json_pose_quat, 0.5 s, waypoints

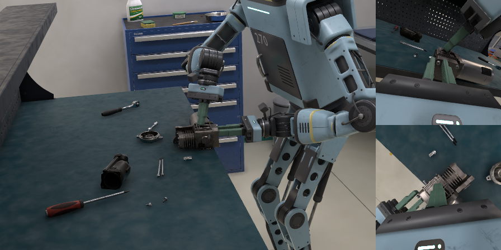R 411 125 91, 32 30 -90, 72 -70 2, 0. L 352 162 61, 97 -23 1, -23 -97 9, 18. Base. Camera 959 1721 697, -28 -90 -34, -95 32 -5
{"right": {"position": [0.411, 0.125, 0.091], "rotation": [0.079, -0.897, -0.381, -0.209], "gripper": 0.000}, "left": {"position": [0.352, 0.162, 0.061], "rotation": [0.113, 0.703, -0.051, 0.700], "gripper": 0.018}, "base": [0.000, 0.000, 0.000]}

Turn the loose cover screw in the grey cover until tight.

{"right": {"position": [0.411, 0.125, 0.080], "rotation": [0.077, -0.899, -0.381, -0.202]}, "left": {"position": [0.353, 0.163, 0.060], "rotation": [0.477, 0.616, 0.342, 0.526]}}
